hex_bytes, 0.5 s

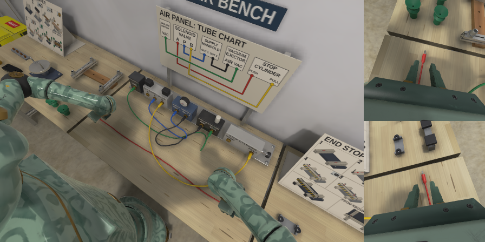R 255 738 60, 49 81 -33, -56 0 -83, 28. L -395 736 492, -49 81 32, 55 0 84, 28. Base. Camera 811, 3 85 53, 100 -4 0

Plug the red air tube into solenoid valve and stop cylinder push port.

8497FC8EB80E8017EBBE68417F48E8800800800BE5800800800
